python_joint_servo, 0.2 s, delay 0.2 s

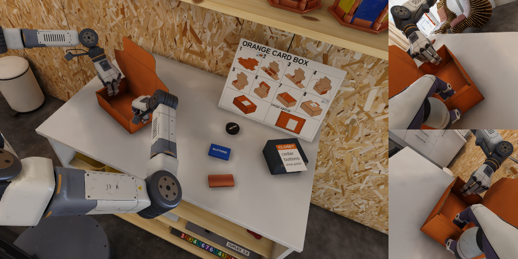R joints 48 25 -60 82 83 -59 -52, 537 -8 44, 5 12 -99, 2 99 12, 4, tips 16 36 123, 22 55 124, 6 55 123, -10 44 55, -22 42 51. L joints 52 44 -63 78 101 -68 -73, 540 201 45, 1 -2 -100, 5 100 -2, 4, tips 16 -37 123, 23 -56 124, 5 -56 123, -10 -43 56, -22 -42 51. Torso joints 691. Base. Camera 124 -576 823, 52 38 -77, 67 -74 8
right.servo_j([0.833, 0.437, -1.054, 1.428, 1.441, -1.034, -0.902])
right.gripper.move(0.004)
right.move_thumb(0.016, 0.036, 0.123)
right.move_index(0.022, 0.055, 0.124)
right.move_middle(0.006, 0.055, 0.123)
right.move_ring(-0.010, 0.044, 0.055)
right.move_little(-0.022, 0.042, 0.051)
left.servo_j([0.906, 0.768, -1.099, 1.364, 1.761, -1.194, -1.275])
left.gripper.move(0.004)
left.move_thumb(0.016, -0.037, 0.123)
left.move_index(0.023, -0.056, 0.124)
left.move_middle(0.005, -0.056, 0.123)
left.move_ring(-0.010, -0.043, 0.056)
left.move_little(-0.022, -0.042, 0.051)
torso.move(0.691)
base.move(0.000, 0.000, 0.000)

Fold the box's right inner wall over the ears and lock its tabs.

right.servo_j([0.828, 0.440, -1.053, 1.428, 1.440, -1.041, -0.900])
right.gripper.move(0.000)
right.move_thumb(0.018, 0.056, 0.115)
right.move_index(0.021, 0.049, 0.121)
right.move_middle(0.006, 0.049, 0.120)
right.move_ring(-0.010, 0.043, 0.056)
right.move_little(-0.022, 0.042, 0.052)
left.servo_j([0.908, 0.772, -1.100, 1.378, 1.758, -1.196, -1.262])
left.gripper.move(0.000)
left.move_thumb(0.019, -0.055, 0.117)
left.move_index(0.022, -0.048, 0.121)
left.move_middle(0.005, -0.051, 0.121)
left.move_little(-0.022, -0.042, 0.052)
torso.move(0.689)
